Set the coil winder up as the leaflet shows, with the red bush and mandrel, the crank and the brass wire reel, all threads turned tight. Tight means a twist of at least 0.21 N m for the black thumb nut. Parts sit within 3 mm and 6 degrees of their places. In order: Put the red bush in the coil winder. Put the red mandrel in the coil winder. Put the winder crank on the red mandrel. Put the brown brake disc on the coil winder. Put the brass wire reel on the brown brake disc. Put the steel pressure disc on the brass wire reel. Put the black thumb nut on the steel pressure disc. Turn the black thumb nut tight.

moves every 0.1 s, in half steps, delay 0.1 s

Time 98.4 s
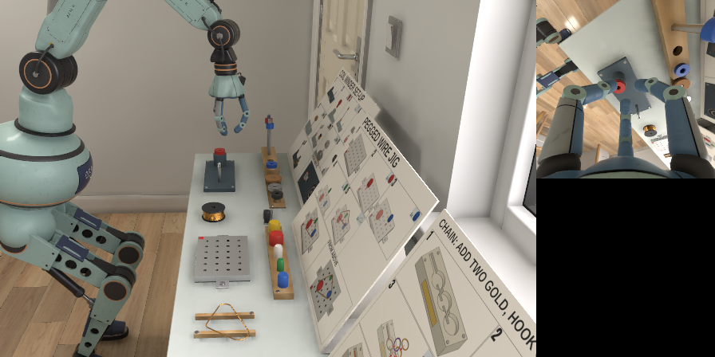C524 R475621611503600494558494419027t500478646i519511646m481511646e400512629

R577444554504502500500
R575444553503504502500
R571450548505504503500
R563464543
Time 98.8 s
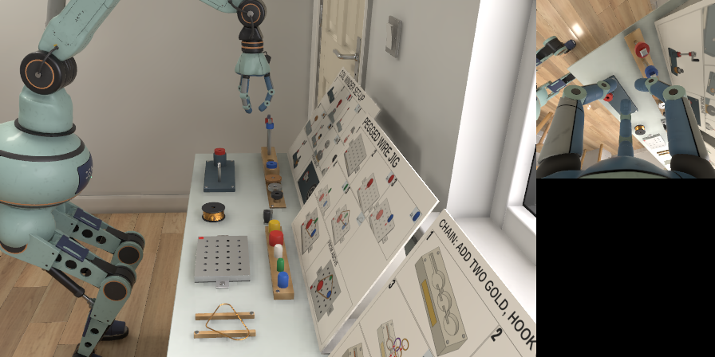C524 R492608623501600497557496418030t500477647i521512647m480512647e407518632

R551482535504504500500
R529506521
R512520508502502501500
R503516502502500501500
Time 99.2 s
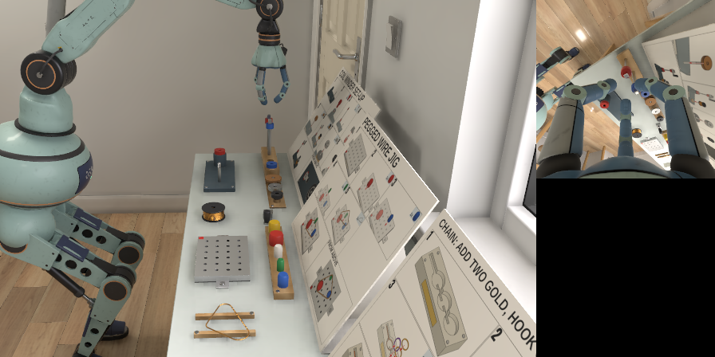C524 R501606629500600499555499416030t500477647i521512647m480512647e415525633

hold
hold
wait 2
R501502498
hold
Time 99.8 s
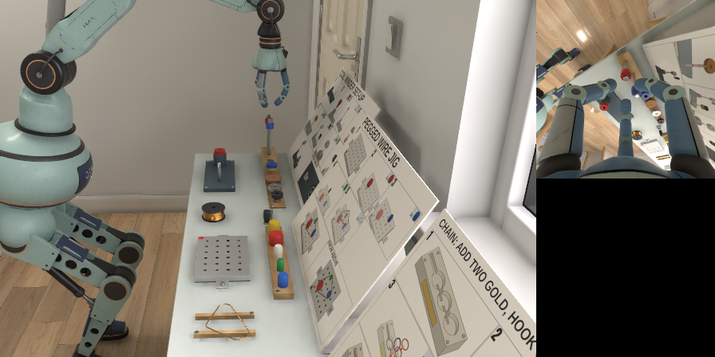C524 R501607629500600500555500416030t500477647i521512647m480512647e416526633

R500500500
hold
hold
R500512500
R501524503
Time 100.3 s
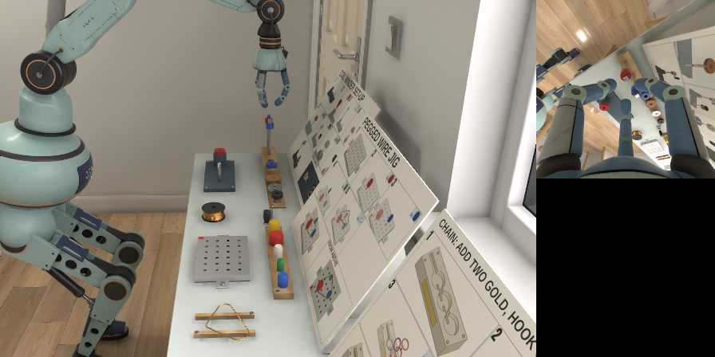C524 R501608629500600500555500416030t500477647i521512647m480512647e416526633

R501534503
R501536503501500498500
R502538501
R500536500
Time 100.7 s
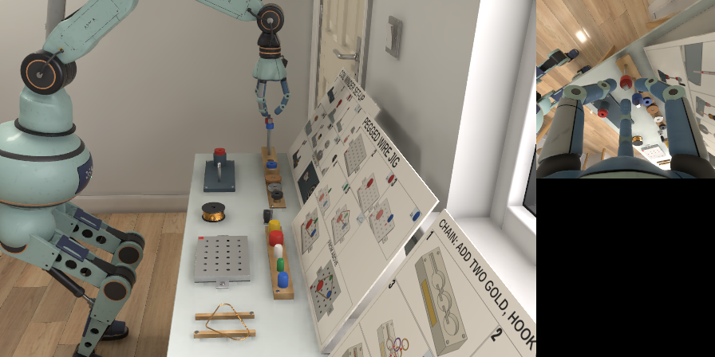C524 R501615630500600500555500416030t500477647i521512647m480512647e418528633

R500532500
R500522500
R500512500
hold
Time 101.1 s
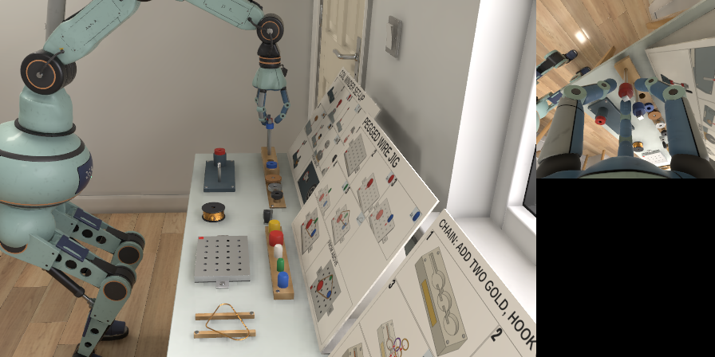C524 R501621629500600500555500416030t500477647i521512647m480512647e419529633

hold
Rt500506500i495497500m505497500
hold
Rt500506500i495497500
Rt500506500i495497500m505497500
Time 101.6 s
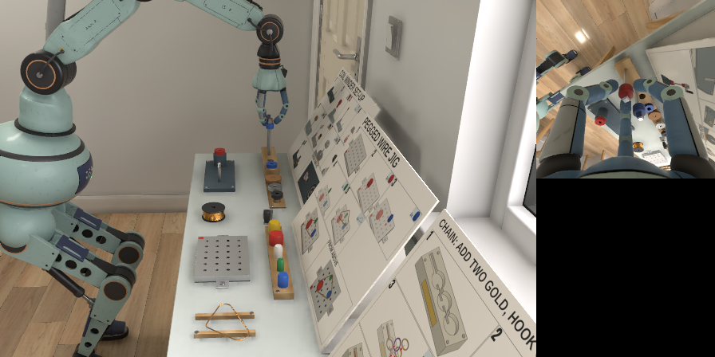C524 R501621629500600500555500416023t500481647i518510647m483510647e419529633

Rt500504500i495497500m505497500
Rt500504498i494497497m505497497
Rt500510494i487493492m513492492
Rt500516491i480489487m519489487
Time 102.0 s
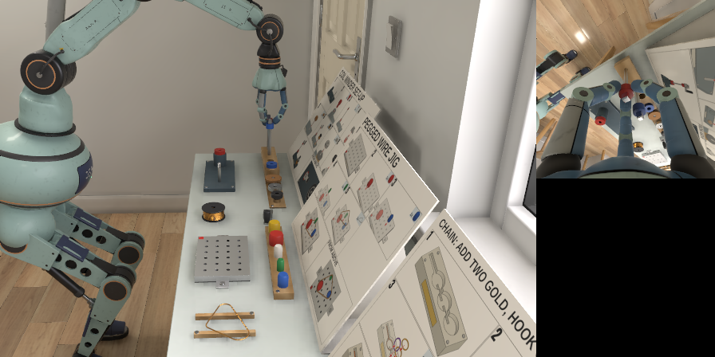C524 R501621629500600500555500416018t500483648i515509648m485509648e419529633

Rt500516491i480488487m520488487
Rm520489487
hold
hold
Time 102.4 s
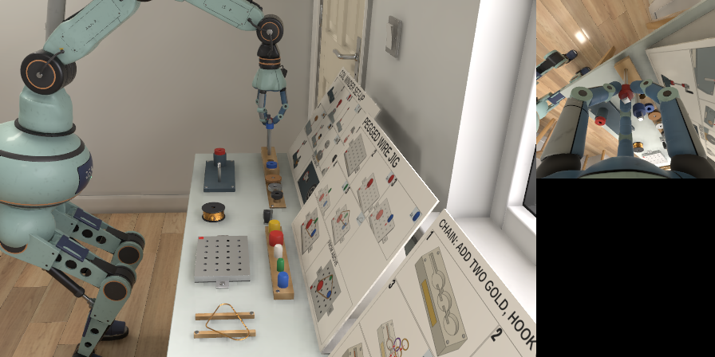C524 R501621629500600500555500416016t500485646i514508646m486508646e419529633

hold
hold
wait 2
R500478500
R498454499
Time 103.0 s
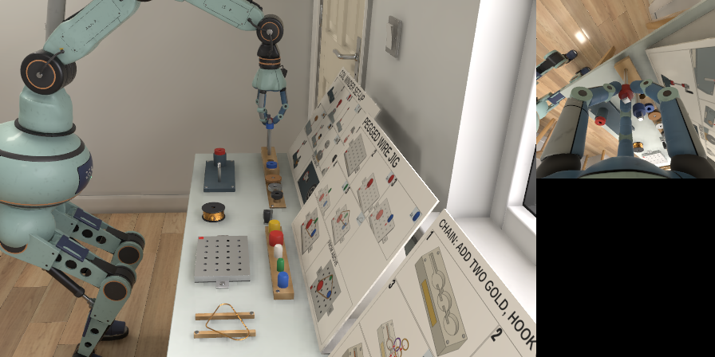C524 R501621630500600500555500416016t500485646i514508646m486508646e419529633

R488434492
R473426480
R443442456
R415464436
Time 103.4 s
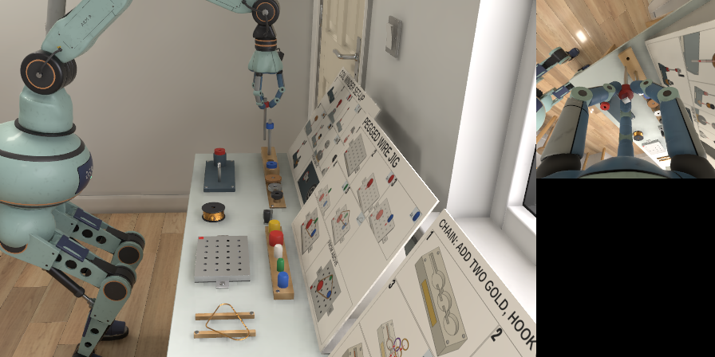C524 R497607626501600500555500416016t500485646i514508646m486508646e414524633

R400476426
R402480427
R414488435
R429498447
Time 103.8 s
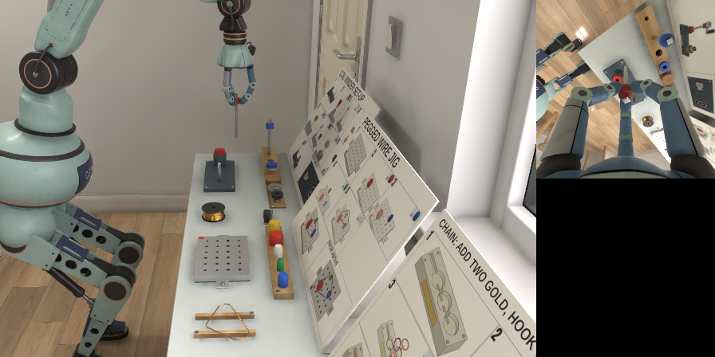C524 R476602611501600500555500416016t500485646i514508646m486508646e398511629

R457514467498502503500
R481526485
R495522497
hold
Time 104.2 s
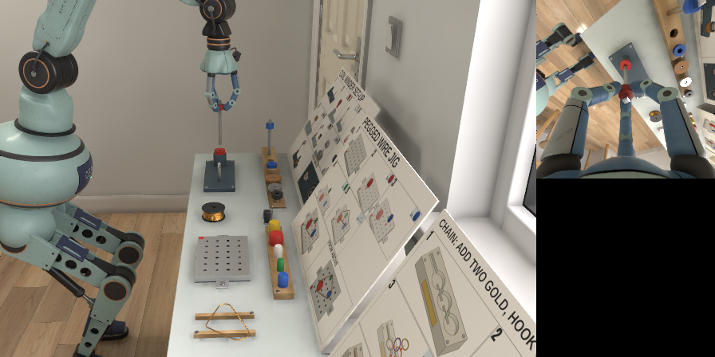C524 R468605605500600500554500416016t500485646i514508646m486508646e392507628

hold
R500500500i480490488
hold
hold
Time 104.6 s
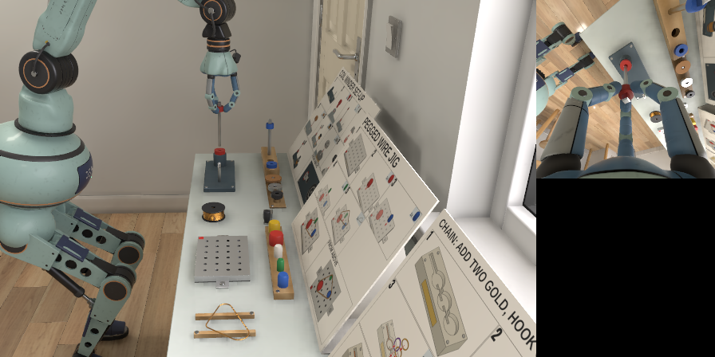C524 R468606605500600499554500416016t500485646i514508646m486508646e392508628

hold
R500502500
R498506499501498498500
R498510499
R499510497501498498500
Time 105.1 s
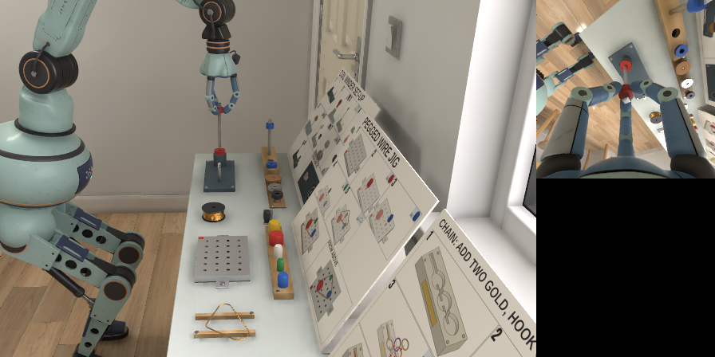C524 R468607605500600500555500416016t500485646i514508646m486508646e392508628

R499512497
R500512500
R500510500
R500510500
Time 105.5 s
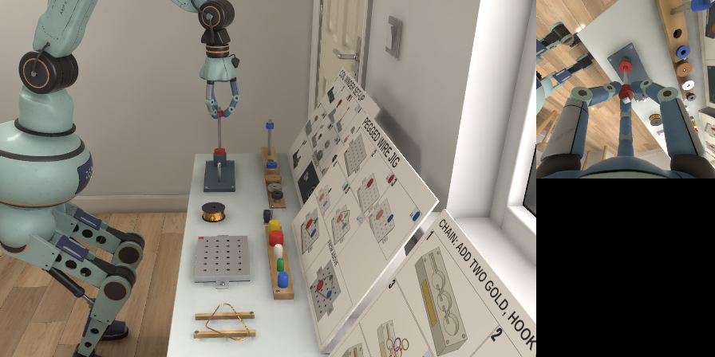C524 R468609605501600500555500417016t500485646i514508646m486508646e393508628

R500512500
R500512500
R500510500
R500510500
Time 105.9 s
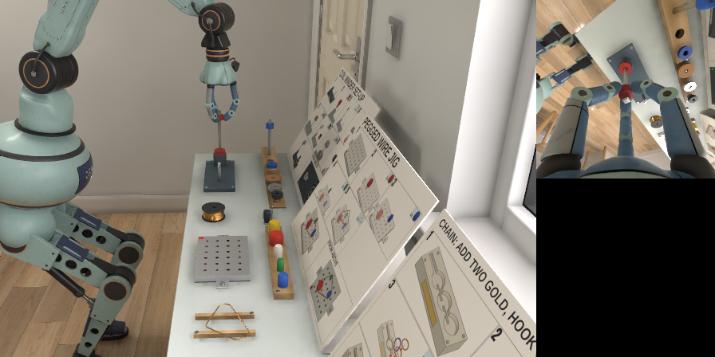C524 R468612605501600500555500417016t500485646i514508646m486508646e394509627

R500512500
R499512502
R499510502498500499500
R499510502
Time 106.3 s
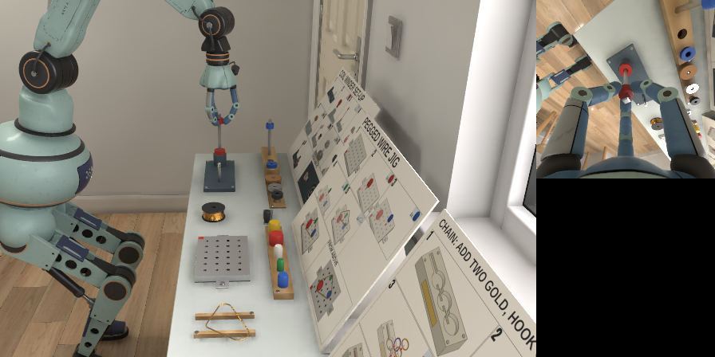C524 R468614605501600500555500417016t500485646i514508646m486508646e395509627

R501510503496500500500
R501510503
R500510504496500500500t500514493i480489487
R499512502496500500500
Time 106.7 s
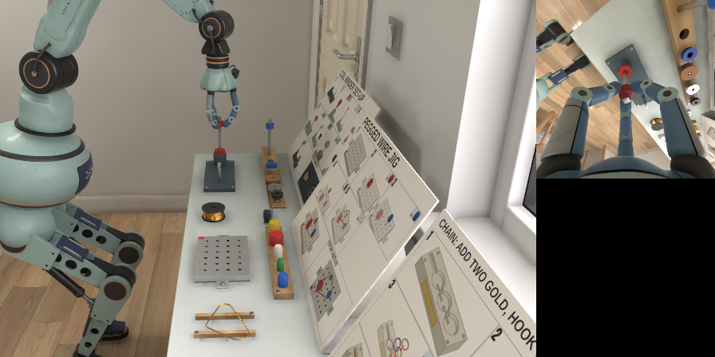C524 R468617605501600498555497417016t500485646i514508646m486508646e395509628

R501512503
R501510503497500501500
R499508502
R500508500
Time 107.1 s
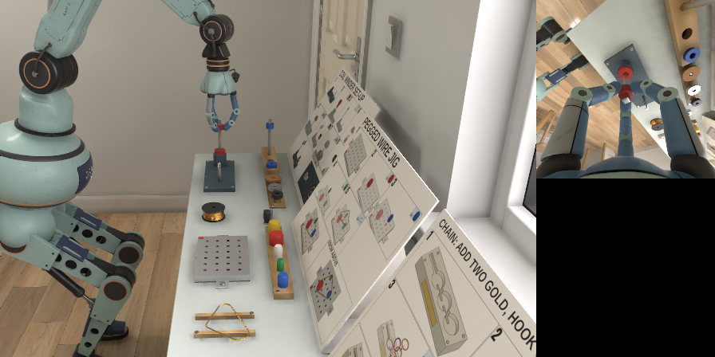C524 R468619606501600495555495417016t500485646i514508646m486508646e396510628

R500506500
R500504500
hold
hold
R500500500
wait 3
Rt500509496i488493493m513493493
Rt500501499i498499499m502499499
Rt500498500i501501500m499501500
Rt500496500i503502500m497502500
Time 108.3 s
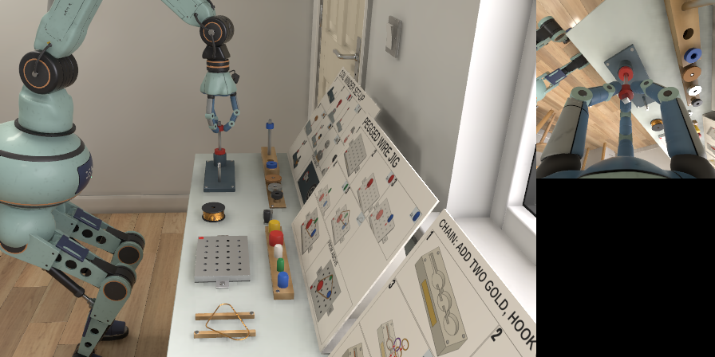C524 R468620606501600495555495417017t500484646i515509646m485509646e396510628

Ri503502500m497502500
hold
Rt500498500
Rt500498500
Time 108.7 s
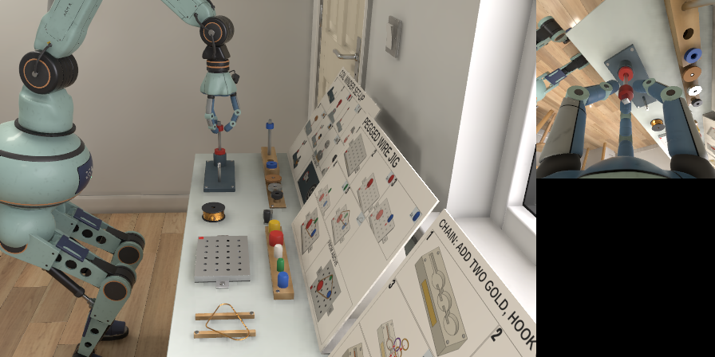C524 R468620606501600495555495417025t500480646i518511647m482511646e396510628

Ri501500500m499500500
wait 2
R500488500
R500474500499500497500
R497454501498498489500
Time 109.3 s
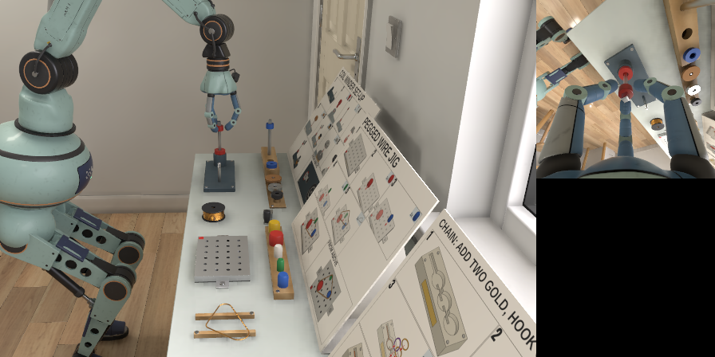C524 R468618606501600495555495417027t500479646i519511647m481511647e396510628

R497440505496498481500
R499426523493496474500
R501422543491492470500
R500424555495492468500
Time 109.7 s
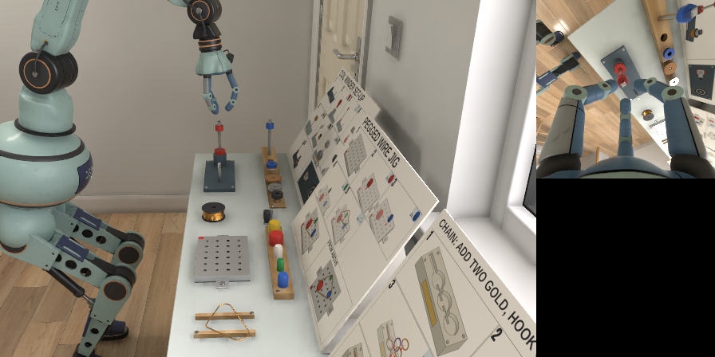C524 R468604609517598491556483419027t500479646i519511647m481511647e385504631

R499430557498492466500
R502442549501492465500
R500452540502492463500
R499466528503494466500
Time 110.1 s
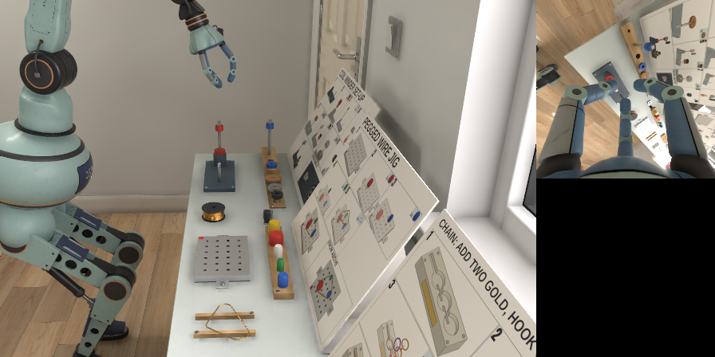C524 R469590620542590491554467423027t500479646i519511647m481511647e366498635

R500478519501496472500
R501488510501498484500
R500496504502498494500
hold
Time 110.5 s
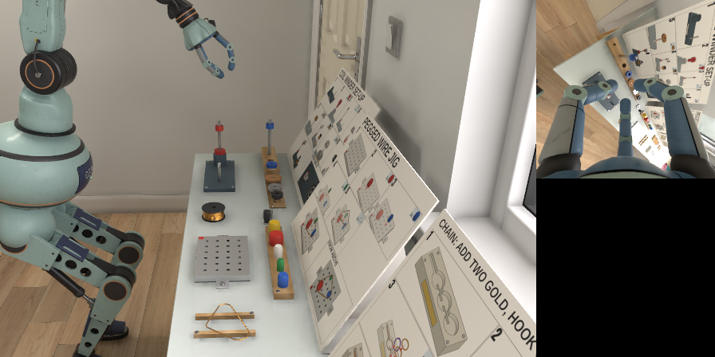C524 R469585624557582493550459424027t500479646i519511647m481511647e356496636

R500500500500500500500
hold
hold
hold
B500498500
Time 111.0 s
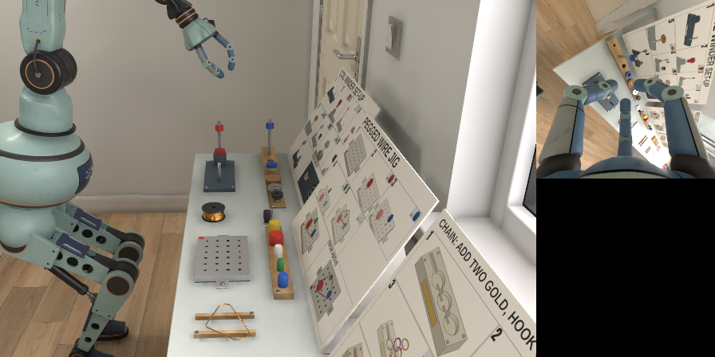C524 R469585624557582493550459424027t500479646i519511647m481511647e356496636

B501495500
B501492500
B502488500
B502485500
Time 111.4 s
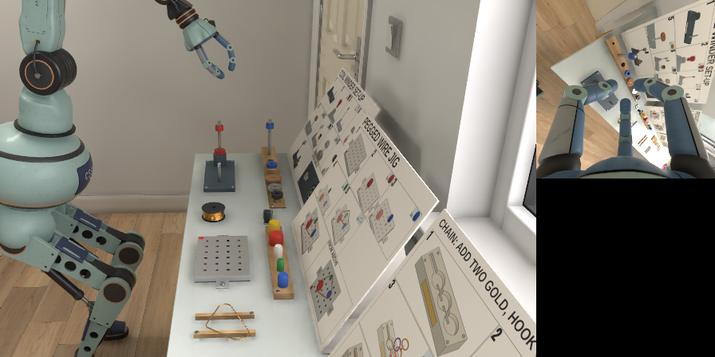C524 R470585622557582493550459424027t500479646i519511647m481511647e356496635

B503482500
B503479500
B503476500
B503474500
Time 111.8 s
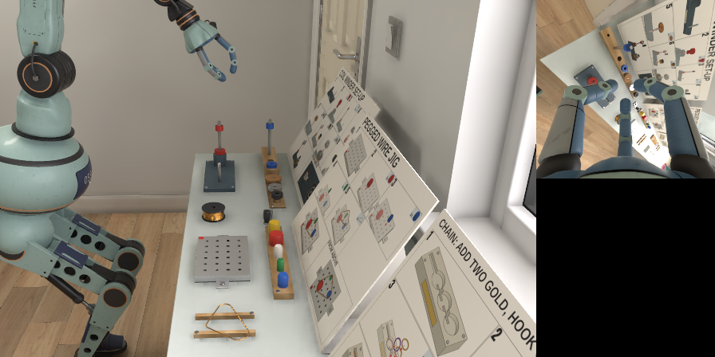C524 R471585613557582493550459424027t500479646i519511647m481511647e358496627

B504471500
B505468500
B505467500
B505465501
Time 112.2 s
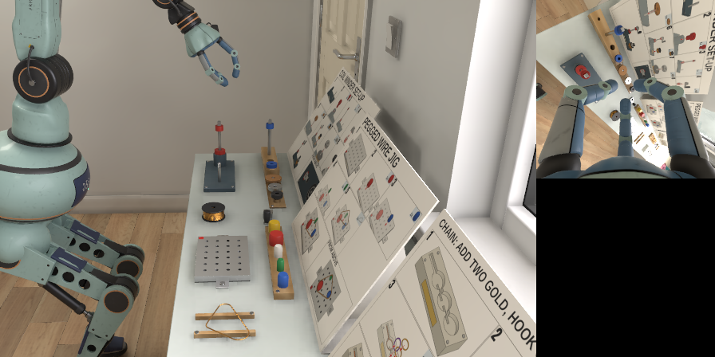C524 R474585601557582493550459424027t500479646i519511647m481511647e360496615

B505464501
B505463500
B506461500
B506461500
